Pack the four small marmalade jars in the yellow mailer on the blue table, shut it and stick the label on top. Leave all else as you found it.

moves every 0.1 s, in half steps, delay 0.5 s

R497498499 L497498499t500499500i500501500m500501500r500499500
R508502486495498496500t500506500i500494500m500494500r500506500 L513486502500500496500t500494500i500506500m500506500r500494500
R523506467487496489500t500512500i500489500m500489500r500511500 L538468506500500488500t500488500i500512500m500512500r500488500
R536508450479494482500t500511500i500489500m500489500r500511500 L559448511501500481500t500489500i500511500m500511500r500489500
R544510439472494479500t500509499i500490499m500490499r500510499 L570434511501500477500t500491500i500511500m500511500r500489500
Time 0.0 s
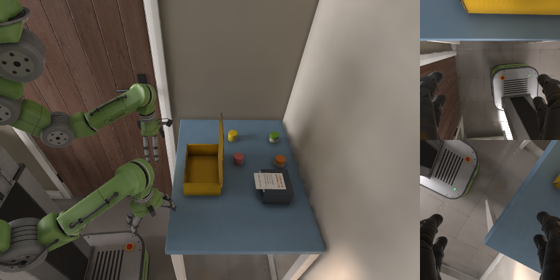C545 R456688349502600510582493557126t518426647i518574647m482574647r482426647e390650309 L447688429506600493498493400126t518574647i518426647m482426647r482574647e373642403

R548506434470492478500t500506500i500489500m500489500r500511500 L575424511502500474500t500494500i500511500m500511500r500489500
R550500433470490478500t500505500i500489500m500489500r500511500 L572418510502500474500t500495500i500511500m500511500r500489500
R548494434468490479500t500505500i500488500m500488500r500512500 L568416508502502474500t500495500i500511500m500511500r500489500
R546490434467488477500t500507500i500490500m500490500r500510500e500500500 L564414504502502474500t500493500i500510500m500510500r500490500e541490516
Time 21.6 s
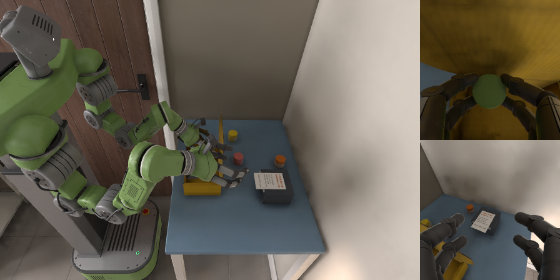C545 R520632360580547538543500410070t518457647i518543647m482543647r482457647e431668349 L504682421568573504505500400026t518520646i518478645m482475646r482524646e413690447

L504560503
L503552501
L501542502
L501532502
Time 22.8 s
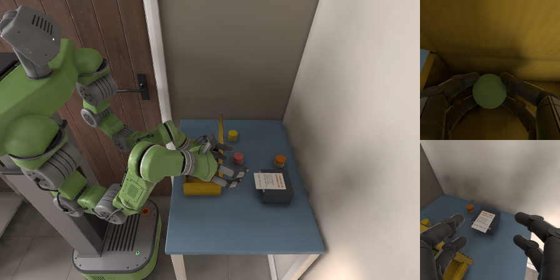C545 R520632360580547538543500410070t518457647i518543647m482543647r482457647e431668349 L506704421568573503504500400026t519520646i518478645m482475646r482524646e406699451

L498496501t500501500m500499500r500501500
L498492501t500501500i500499500m500499500r500501500
L498476501t500502500i500499500m500498500r500502500
L498456501499502503500t500507500i500495500m500495500r500505500
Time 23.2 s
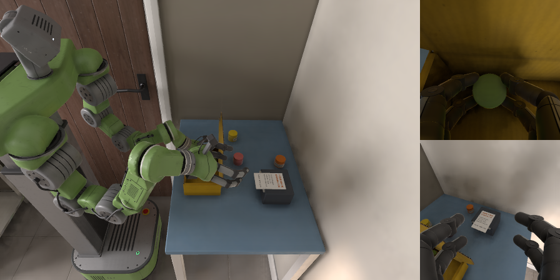C545 R520632360580547538543500410070t518457647i518543647m482543647r482457647e431668349 L506704421568573503504500400027t519520646i518478646m482475646r482524646e406699451

L490432503500508509500t500512500i500489500m500489500r500511500
L479416512500514516500t499516500i500484500m500485500r500515500
L476422543499520519500t499513500i500486500
L477440579501526518500m500494500e523460526
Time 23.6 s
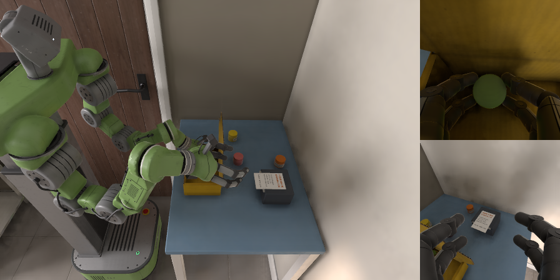C545 R520632360580547538543500410070t518457647i518543647m482543647r482457647e432668349 L506703421568573503504500400031t519523646i518476646m482473647r482526647e406699451

L485468600503528517500t500503500e519476535
Re502498499 L494490609503526514500e516482541
L506506611503526514500
L521516607503526514500e534484541
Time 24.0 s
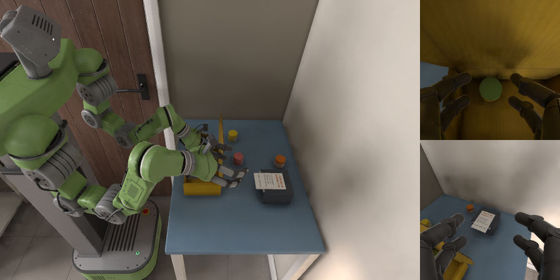C545 R520632360580547538543500410070t518457647i518543647m482543647r482457647e431668349 L503688423562578497496500400059t519538647i518463646m482461647r482538647e412691449

L535524600506526515500
L548530590508526514500
L562534575508530514500
L570532557507532512500
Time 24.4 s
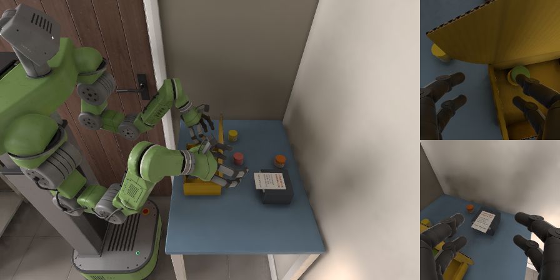C545 R520632360580547538543500410070t518457647i518543647m482543647r482457647e431668349 L501682441552584488478500402069t518542647i518457646m482458647r482542647e415685457

L574524530506534506500
Re503500498 L571516509503536501500e568474515
L564506487500536496500
L554496470498536492500
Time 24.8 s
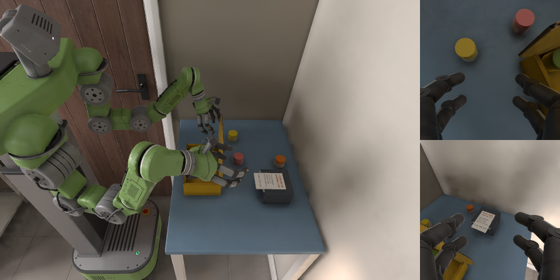C545 R520632360580547538543500410070t518457647i518543647m482543647r482457647e432668349 L509689465537591481456499410069t518543647i518457646m482458647r482542647e424680466

L545490457494534490500
L539488451490534490500
L530488447487534489500
L525490445487534489500
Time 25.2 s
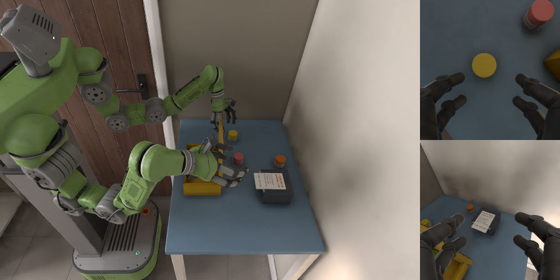C545 R520632360580547538543500410070t518457647i518543647m482543647r482457647e432668349 L525694471526593474433498425069t518543647i518457646m482458647r482542647e441673472

L517492445485532490500
L510492444483532491500
L504496445483532494500
L500500447483532494500
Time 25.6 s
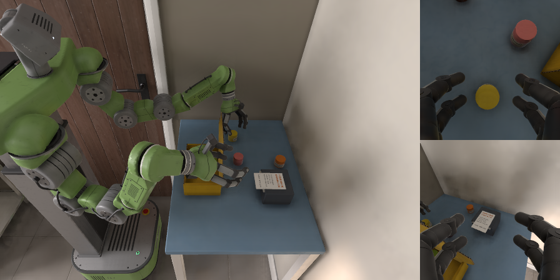C545 R520632360580547538543500410070t518457647i518543647m482543647r482457647e432668349 L535692462523590462416499446069t518543647i518457646m482458647r482542647e451668473

L495504450481532495500e520500496
L491506455482530496500
L490506465487522498500
L491504475490516499500
